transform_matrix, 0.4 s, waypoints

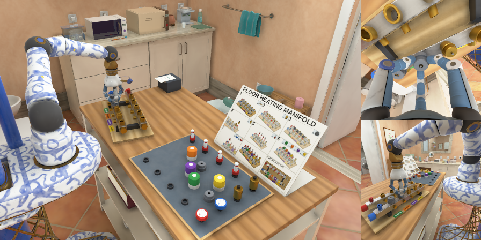R 429 344 104, -1 1 -100, -94 -34 1, 28, tips 0 -22 146, 19 11 146, -20 11 146. Base. Camera -25 -960 801, 47 71 -52, 84 -55 1
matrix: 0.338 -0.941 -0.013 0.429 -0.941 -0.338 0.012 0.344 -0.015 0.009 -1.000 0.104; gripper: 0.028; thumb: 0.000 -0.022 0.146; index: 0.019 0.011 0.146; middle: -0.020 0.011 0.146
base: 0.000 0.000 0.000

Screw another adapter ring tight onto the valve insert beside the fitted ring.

matrix: 0.343 -0.939 -0.013 0.429 -0.939 -0.343 0.009 0.342 -0.013 0.009 -1.000 0.101; gripper: 0.039; thumb: 0.000 -0.030 0.146; index: 0.025 0.015 0.146; middle: -0.026 0.015 0.146
